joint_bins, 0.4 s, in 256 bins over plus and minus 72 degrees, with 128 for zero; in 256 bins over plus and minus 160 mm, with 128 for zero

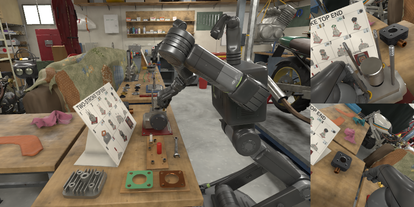R joints 108 73 -41 112 -88 115 -144, 366 -372 378, 0 0 -100, 100 0 0, 96, tips 15 -12 123, 21 106 124, 4 106 125, -13 107 122, -28 104 102. L joints 131 8 -109 129 66 -70 142, 365 -70 148, 3 -32 -95, -99 -11 0, 0, tips 15 -38 124, 16 -56 126, 6 -44 68, -10 -41 60, -22 -40 55. Torso joints 205. Base. Camera 370 893 499, 4 -94 -33, -100 -4 -2

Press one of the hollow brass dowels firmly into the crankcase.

128 128 128 128 128 128 128 255 128 128 128 128 128 128 128 128 128 128 128 128 128 128 128 127 128 127 128 126 128 129 0 129 122 126 129 133 126 128 128 126 128 127 126 128 127 126 128 128 128 128
